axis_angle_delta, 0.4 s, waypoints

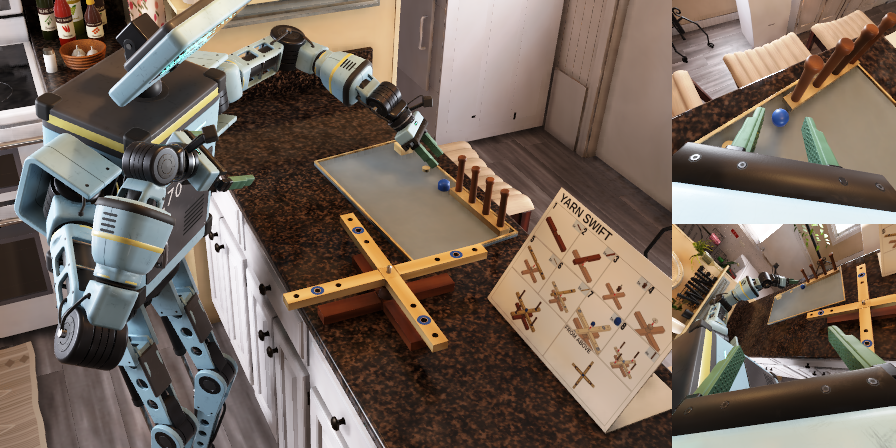R 281 -115 410, 18 90 -40, 86 -35 -39, 110. L 509 559 101, 70 6 -71, 7 -100 -2, 50. Base. Camera 982 -1272 1209, -31 75 -58, 92 39 1

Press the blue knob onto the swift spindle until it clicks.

right position: 0.0 0.0 0.0
left position: 0.7 -0.1 -0.8; rotation: -0.50 -0.62 0.60 0.1
base: 0.0 0.0 0.0
